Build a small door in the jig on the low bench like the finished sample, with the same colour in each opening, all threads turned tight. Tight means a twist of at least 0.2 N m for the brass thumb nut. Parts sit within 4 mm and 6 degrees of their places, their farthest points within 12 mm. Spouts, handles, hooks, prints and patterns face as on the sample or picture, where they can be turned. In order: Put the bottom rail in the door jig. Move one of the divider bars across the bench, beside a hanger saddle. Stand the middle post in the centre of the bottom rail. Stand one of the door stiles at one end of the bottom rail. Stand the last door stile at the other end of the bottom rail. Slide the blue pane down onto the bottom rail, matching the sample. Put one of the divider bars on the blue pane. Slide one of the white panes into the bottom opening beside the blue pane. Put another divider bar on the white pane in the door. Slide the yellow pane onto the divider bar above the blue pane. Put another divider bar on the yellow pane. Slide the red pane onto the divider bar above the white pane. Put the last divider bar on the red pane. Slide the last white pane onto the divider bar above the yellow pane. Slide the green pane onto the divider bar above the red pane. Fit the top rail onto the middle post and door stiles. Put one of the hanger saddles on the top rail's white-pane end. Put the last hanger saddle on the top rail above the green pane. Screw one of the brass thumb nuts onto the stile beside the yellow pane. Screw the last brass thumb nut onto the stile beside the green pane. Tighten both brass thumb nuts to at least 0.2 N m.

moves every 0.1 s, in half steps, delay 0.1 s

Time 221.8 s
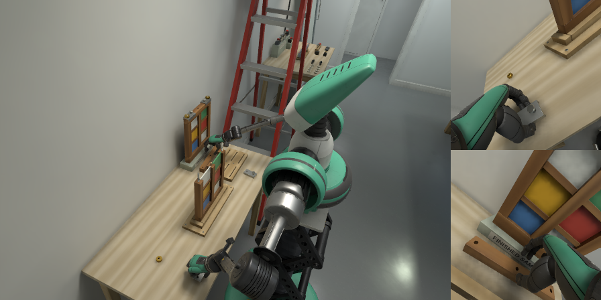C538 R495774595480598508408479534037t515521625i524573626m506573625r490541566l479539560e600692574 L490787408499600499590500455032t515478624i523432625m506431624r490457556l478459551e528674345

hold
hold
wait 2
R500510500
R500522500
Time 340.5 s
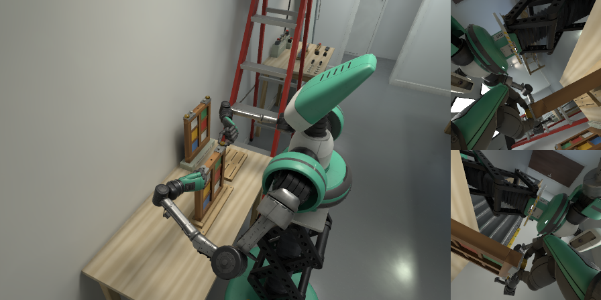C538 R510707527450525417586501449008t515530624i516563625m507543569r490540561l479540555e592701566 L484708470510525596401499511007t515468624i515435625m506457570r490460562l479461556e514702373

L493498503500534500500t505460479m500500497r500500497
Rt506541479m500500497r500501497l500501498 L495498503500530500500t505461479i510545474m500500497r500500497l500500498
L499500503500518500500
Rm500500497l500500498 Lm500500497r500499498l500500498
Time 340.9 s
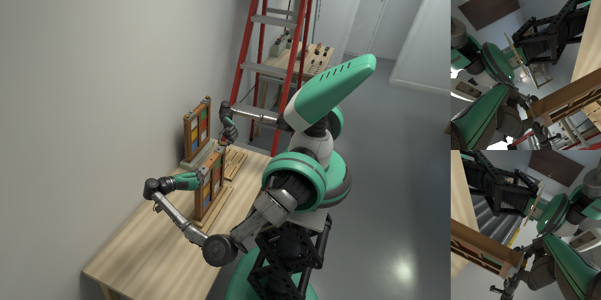C538 R510707527450525417586500449008t515530624i516563625m507543566r491541558l479541553e592701567 L483707470529525593405499530006t516467623i515435625m506457567r491460559l479460553e509702382

L504498503
Rm500501498r499501499l500501499
Lm500499498r499499499l500499499
R500500500500504500500 L502500504500498500500
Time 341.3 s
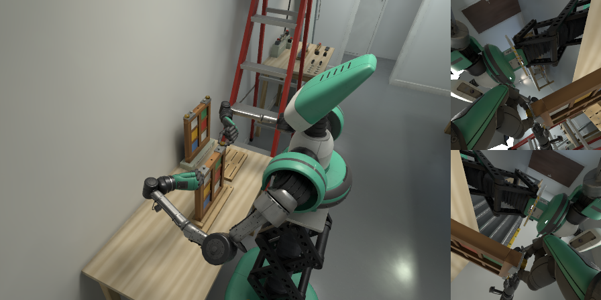C538 R510707527450525417586501449009t515530624i516563625m507544564r490541557l479541551e592701567 L483707470530525592405499531006t516467623i515435625m506457564r491459557l479460552e508702383

R502500499500518500500m500501499r500502499 L504500503500490500500
R505500497500530500500 L505500502500484500500m500499500r500499499l500499499
R507500497500534500500
R505498497500530500500
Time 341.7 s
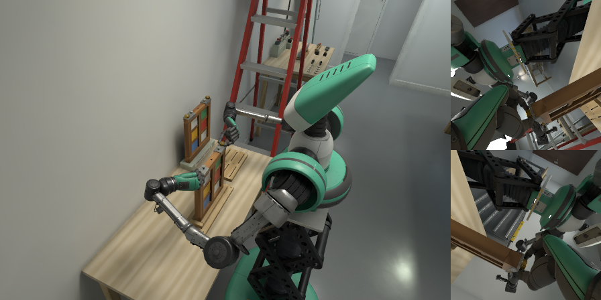C538 R510707527438525425577500436009t515529624i516562625m507545563r490543556l478542551e598702567 L483708470523525594403499524007t515467623i515436625m506455563r490458556l478459551e510702380

R502500499500518500500
hold
Rt507543477i508462478
hold
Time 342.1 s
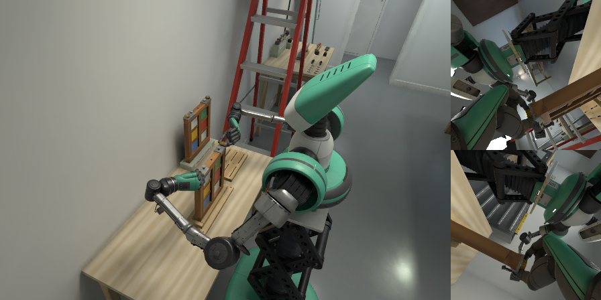C538 R510707527431525432570501429010t515529624i516562624m507545562r490543556l478542551e606702568 L483708470523525594403499524007t515467623i515436625m506455563r490458556l478458551e510702380

hold
hold
R500500504
Re504494505
hold
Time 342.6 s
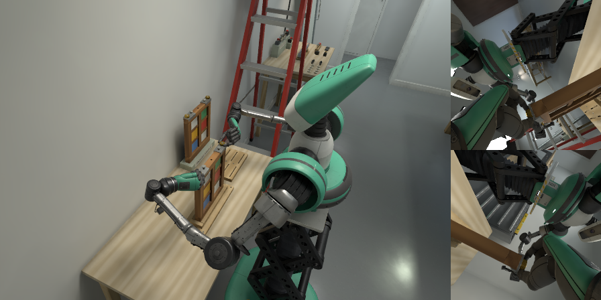C538 R510707527431525432570501429010t515529624i516562624m507545562r490543556l478542551e605702568 L483708470523525594403499524007t515467623i515436625m506455563r490458556l478458551e510702380

hold
Rt504530488i505473488 Lt503474489i506531487r500499500
Rt501507498i501493498 Lt500493498i501508498r500499500
Rt500499500i500501500 Lt500501500i500499500r500501500
Rt500499500i500502500 Li500498500r500501500
